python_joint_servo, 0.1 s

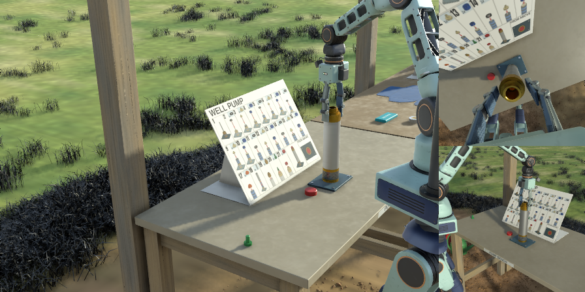R joints 21 30 17 93 -9 60 -14, 542 -74 1065, -1 1 -100, 22 -98 -1, 70. Torso joints 423. Base. Camera -872 1195 1656, 81 -46 -35, -51 -86 -4
arm.servo_j([0.364, 0.517, 0.296, 1.615, -0.161, 1.045, -0.245])
arm.gripper.move(0.070)
torso.move(0.423)
base.move(0.000, 0.000, 0.000)

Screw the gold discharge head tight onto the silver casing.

arm.servo_j([0.434, 0.531, 0.392, 1.613, -0.215, 1.054, -0.665])
